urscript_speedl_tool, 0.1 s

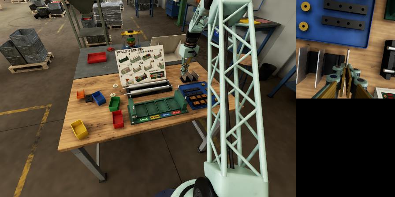R 309 638 958, 0 100 1, -97 0 -25, 1. Base. Head -15 45. Camera 738, 0 71 71, 100 0 0

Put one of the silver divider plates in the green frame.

speedl(in_tool([0.122, 0.199, -0.037, 0.00, 0.00, 0.00]), a=5)
rq_move(255)
set_base([0.000, 0.000, 0.00])
set_head([0.00, 0.00])
